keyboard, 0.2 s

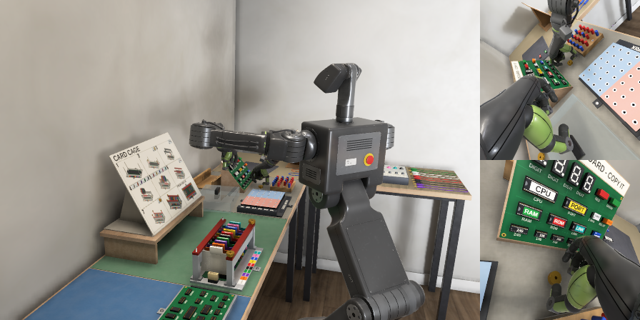R 113 684 2059, 0 100 -1, -73 1 68, 26, tips 16 19 106, 16 75 108, 6 43 74, -10 41 66, -22 39 60. L -36 543 1847, -1 100 0, -45 0 -89, 26, tips 16 -18 107, 16 -75 108, 6 -44 74, -10 -41 66, -21 -39 60. Base. Camera 702, 0 26 97, 100 -2 0

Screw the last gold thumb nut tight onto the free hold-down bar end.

R> d2 f3 s1 x1 L> x1
